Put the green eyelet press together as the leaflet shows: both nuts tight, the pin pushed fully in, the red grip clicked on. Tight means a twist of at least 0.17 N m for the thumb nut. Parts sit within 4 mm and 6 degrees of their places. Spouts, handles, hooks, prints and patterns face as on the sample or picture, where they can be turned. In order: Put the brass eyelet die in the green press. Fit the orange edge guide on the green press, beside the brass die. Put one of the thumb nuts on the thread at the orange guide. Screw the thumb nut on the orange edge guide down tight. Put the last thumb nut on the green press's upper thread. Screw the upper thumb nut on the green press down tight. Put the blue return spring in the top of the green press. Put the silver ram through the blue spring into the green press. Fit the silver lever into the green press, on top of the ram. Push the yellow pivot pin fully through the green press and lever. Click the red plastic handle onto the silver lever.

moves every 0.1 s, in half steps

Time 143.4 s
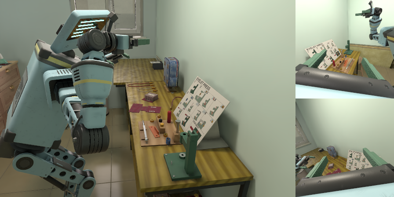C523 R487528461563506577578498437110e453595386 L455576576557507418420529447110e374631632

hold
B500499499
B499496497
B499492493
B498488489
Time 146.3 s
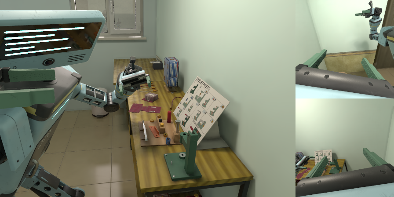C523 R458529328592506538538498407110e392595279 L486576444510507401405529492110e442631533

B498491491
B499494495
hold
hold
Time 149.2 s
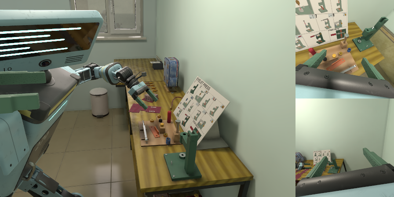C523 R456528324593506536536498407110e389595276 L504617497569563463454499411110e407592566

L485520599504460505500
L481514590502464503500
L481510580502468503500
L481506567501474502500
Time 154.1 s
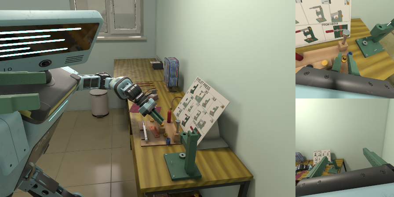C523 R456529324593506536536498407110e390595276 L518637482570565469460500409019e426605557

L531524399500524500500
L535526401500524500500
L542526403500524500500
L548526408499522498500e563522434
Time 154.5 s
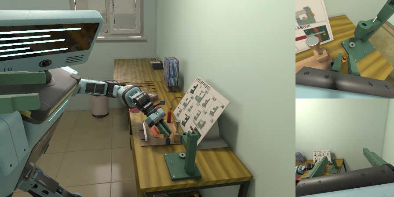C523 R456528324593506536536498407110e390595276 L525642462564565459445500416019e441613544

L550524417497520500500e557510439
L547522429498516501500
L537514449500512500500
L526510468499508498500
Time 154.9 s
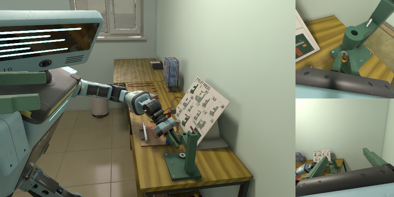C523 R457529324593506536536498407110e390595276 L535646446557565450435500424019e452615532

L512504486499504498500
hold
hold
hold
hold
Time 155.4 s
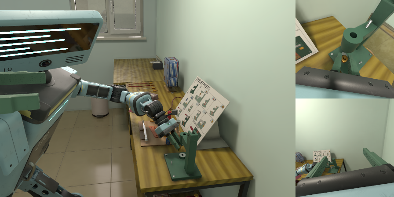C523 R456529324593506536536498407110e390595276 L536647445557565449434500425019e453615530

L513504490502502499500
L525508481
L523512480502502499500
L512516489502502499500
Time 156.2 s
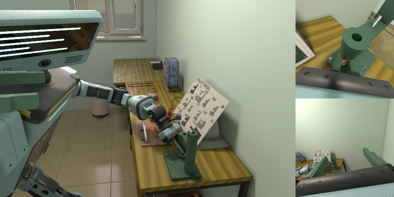C523 R456528324593506536536498407110e390595276 L540653441557565449432502426019e455617525

hold
L500504500
hold
hold
L500504500500500500514
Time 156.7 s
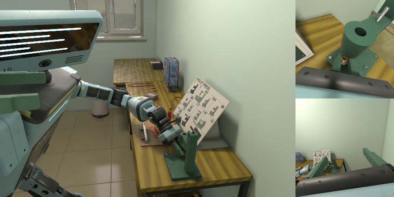C523 R456528324593506536536498407110e390595276 L541654441557564449432501426019e455618524

hold
hold
hold
hold
hold
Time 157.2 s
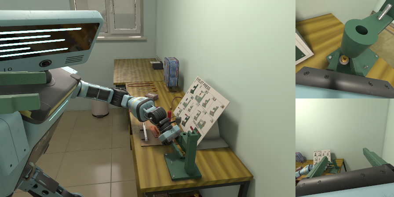C523 R457529324593506536536498407110e390595276 L541654441557565449432502426033e455618524

L490486510
L477472523
L461464535503502500500
L447464546503504500500
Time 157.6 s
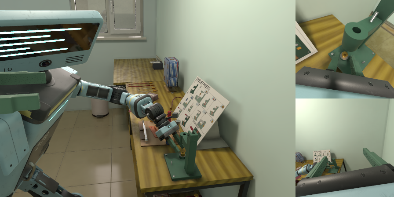C523 R457528324593506536536498407110e390595276 L536650446557565449432502427033e452616530

L435476560501510502500e453470574
L426492571501518504500
L427498579504522505500
L431498580504522505500
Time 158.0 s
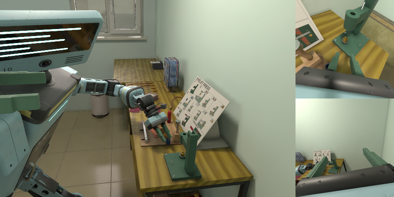C523 R456528324593506536536498407110e390595276 L521646461550567445425502434033e439610547

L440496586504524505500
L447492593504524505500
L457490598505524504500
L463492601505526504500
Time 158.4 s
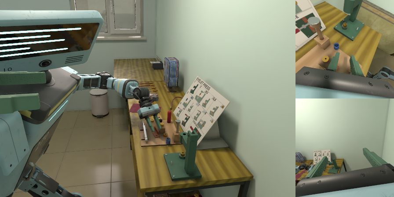C523 R456528324593506536536498407110e390595276 L509645481538571440415502448033e425603558

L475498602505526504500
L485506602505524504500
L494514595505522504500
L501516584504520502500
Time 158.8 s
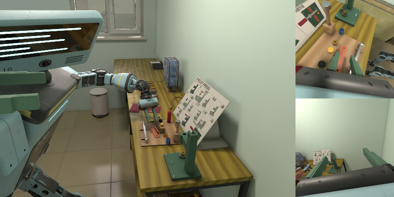C523 R456528324593506536536498407110e390595276 L505646503525574438407501464033e418600562

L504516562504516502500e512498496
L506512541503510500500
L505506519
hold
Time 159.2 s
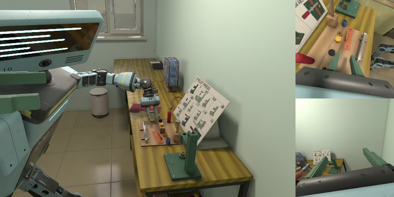C523 R457528324593506536536498407110e390595276 L506649513519575437404501472033e420600561

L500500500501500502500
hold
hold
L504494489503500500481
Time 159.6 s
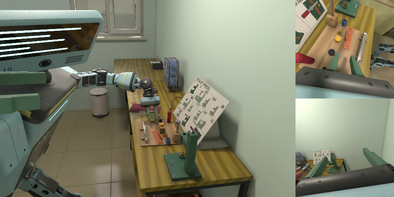C523 R457529324593506536536498407110e390595276 L506649513518576437404500472033e420600561

L508486474506500501500
L515480456510500503500
L518480444514500505500
L522488430516502505500
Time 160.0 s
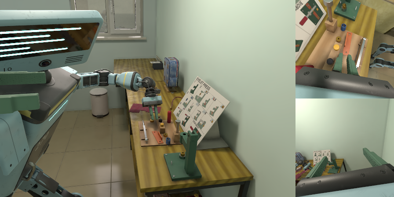C523 R456528324593506536536498407110e389595276 L509645504517580443404500472014e426600559

L523500425516502505500
L521512431516500505500
L518520444514500505500
L513520460510500503500
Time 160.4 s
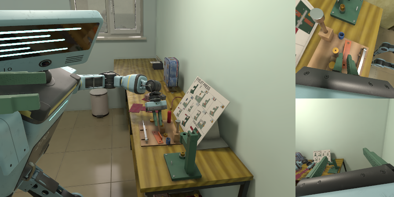C523 R457529324593506536536498407110e390595276 L514647490514587453404500473014e437602551

L509516476506500501500
L504508489
hold
L500500500
hold
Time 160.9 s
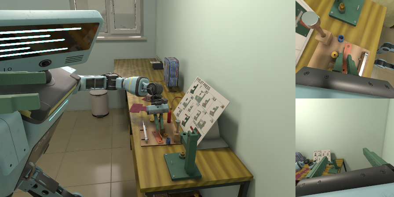C523 R456528324593506536536498407110e390595276 L515649486513588455404500473014e440603549

L500502500
L502514493501502502500
L506528485
L507534480
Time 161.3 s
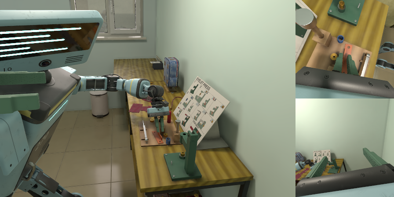C523 R456529324593506536536498407110e389595276 L516653484512589455404500474014e441604547

L505534481502500499500
L503532485
L503526488
L502516493
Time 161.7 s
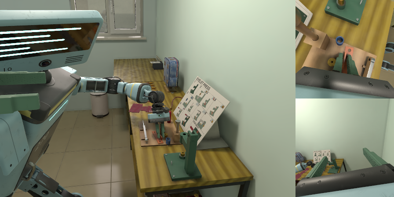C523 R456529324593506536536498407110e390595276 L517659481513589456404501474014e443607545

hold
L500500500
hold
L500500500500500500486
hold
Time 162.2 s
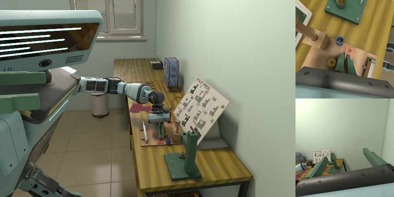C523 R456528324593506536536498407110e390595276 L517659481513589456404501474004e443608545

L500500500
hold
L500496500e503492500
L500480500e502484503
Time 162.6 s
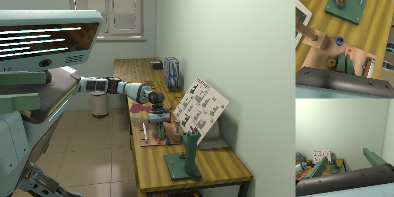C523 R456528324593506536536498407110e389595276 L517659481513589456404501474003e443607545

L502460499500496500500
L500454493500484500500
L499458486500472500500
L499464483501466502500
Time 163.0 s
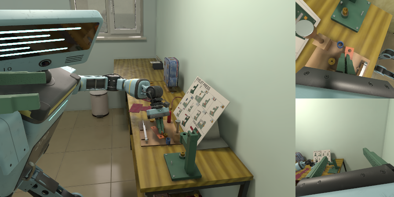C523 R456528324593506536536498407110e389595276 L517649479519589458409501460003e443603546

L500470480501464502500
L500476480500462500500
L499484483500460500500
L498492484500462500500
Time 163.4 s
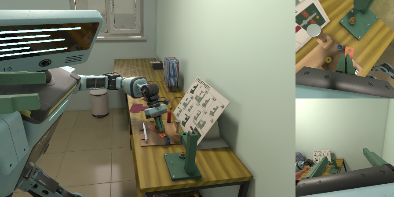C523 R456529324593506536536498407110e389595276 L517645475531589465424501435003e443601547

L499498483500462500500
L498502481501462502500
L498506481501462502500
L499508483500460500500
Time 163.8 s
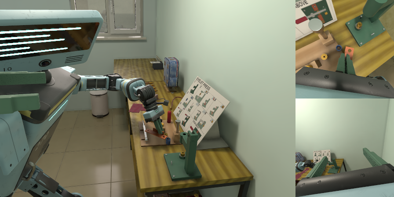C523 R456529324593506536536498407110e389595276 L516645471539589475445501416003e445602544

L498510484500460500500
L498508484500462500500
L498506484500462500500
L495502484501462502500
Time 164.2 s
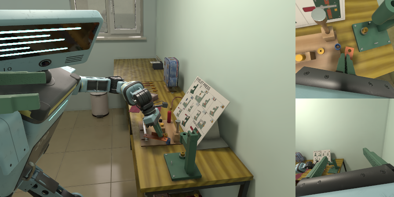C523 R456528324593506536536498407110e389595276 L516646467545588487472500404003e449605540

L495500484501462502500
L498498484500462500500e525500471
L499500486500462500500
L509518488500466500500
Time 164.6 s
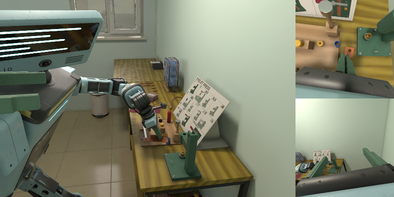C523 R457529324593506536536498407110e390595276 L515646464547588498497500400003e454606533

L520538490500474500500
L522544496500484500500
L517536499
L510518500
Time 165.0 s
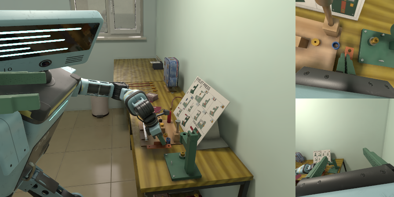C523 R457529324593506536536498407110e390595276 L520655463546588505510500401003e456610528

L503506500
L500500500
hold
L500502500
L502512499
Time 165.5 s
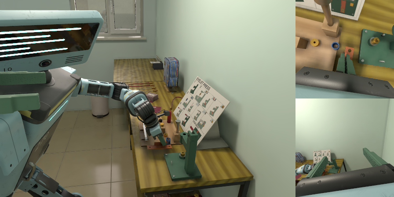C523 R456528324593506536536498407110e390595276 L520656463547588504510500400003e456610528

L503524498502498499500
L502526496
L502520499
hold
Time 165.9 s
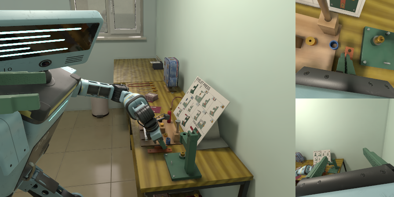C523 R457529324593506536536498407110e390595276 L520660462547588505511501401003e456613527

L498502501
hold
hold
L500502500500500500511
hold
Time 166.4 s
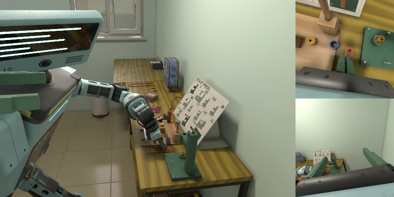C523 R456528324593506536536498407110e390595276 L520660462547588505510500401003e456613527

hold
hold
L498498501
L490496500500500497500
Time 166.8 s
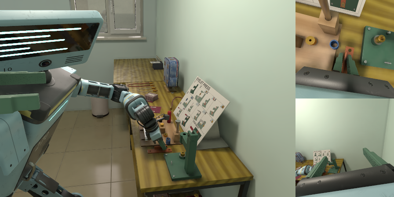C523 R457529324593506536536498407110e390595276 L520660462547588505510500401014e456613527

L480496497501500494500
L469498496501500494500
L466498495500500493500
L472498496500500493500
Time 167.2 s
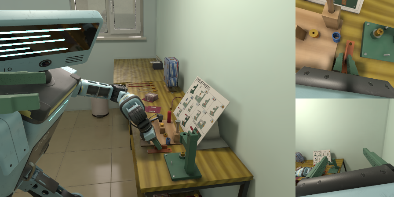C523 R456529324593506536536498407110e390595276 L513660461552585505510500401014e454614529

L479502499502500496500
L489502498502500499500
hold
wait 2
L500500500500500500486
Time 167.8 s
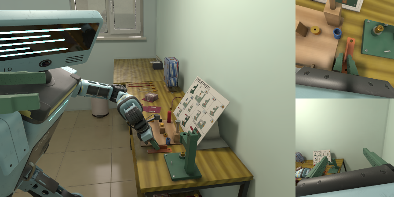C523 R456528324593506536536498407110e390595276 L511660461553585506510500401014e453615530

hold
hold
hold
L499490498
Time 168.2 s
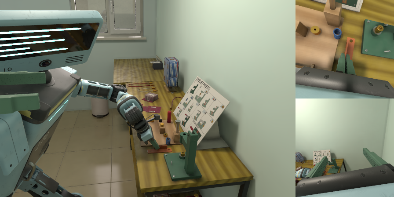C523 R456529324593506536536498407110e390595276 L511660461553585506510500401003e453615530

L498474497
L491456484e515478493
L478446464
L478444444
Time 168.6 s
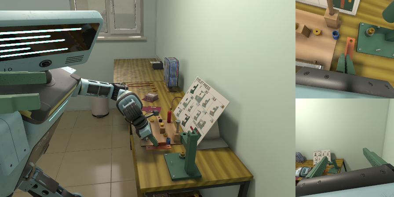C523 R457529324593506536536498407110e390595276 L509652457553585506510500401003e456611528

L491444429501498502500
L516452422500496503500
L543468422
L559496435500498500500
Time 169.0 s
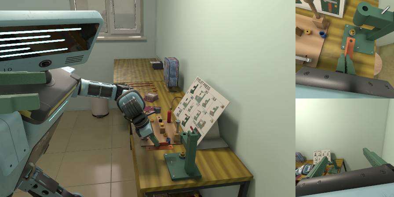C523 R456528324593506536536498407110e390595276 L512642441552585507512500401003e465608512

L560524454500498500500
L554534472
L541528484
L524518492497500500500
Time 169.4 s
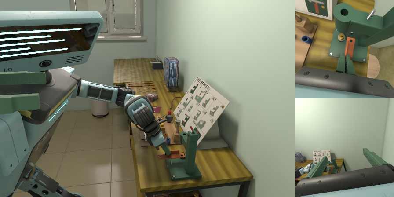C523 R457529324593506536536498407110e390595276 L523647434551585508513501401003e468609502

hold
hold
hold
L517502502502500499500
